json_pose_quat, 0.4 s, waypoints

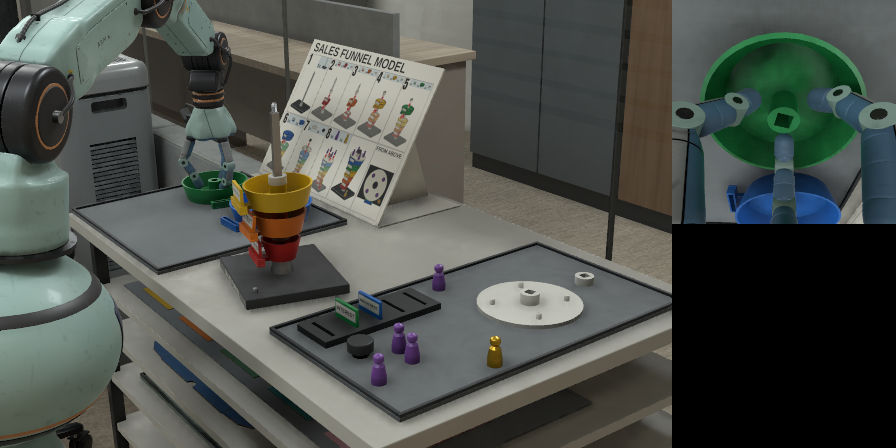R 464 469 817, 0 0 -100, 91 -41 0, 43, tips 0 -29 147, 26 15 147, -26 15 147. Base. Camera -327 -1188 1389, 51 79 -34, 83 -55 -3
{"arm": {"position": [0.464, 0.469, 0.817], "rotation": [0.002, 0.840, 0.542, 0.000], "gripper": 0.043, "thumb": [0.000, -0.029, 0.147], "index": [0.026, 0.015, 0.147], "middle": [-0.026, 0.015, 0.147]}, "base": [0.000, 0.000, 0.000]}

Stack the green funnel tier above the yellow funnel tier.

{"arm": {"position": [0.464, 0.470, 0.817], "gripper": 0.028, "thumb": [0.000, -0.021, 0.147], "index": [0.018, 0.010, 0.147], "middle": [-0.018, 0.010, 0.147]}}
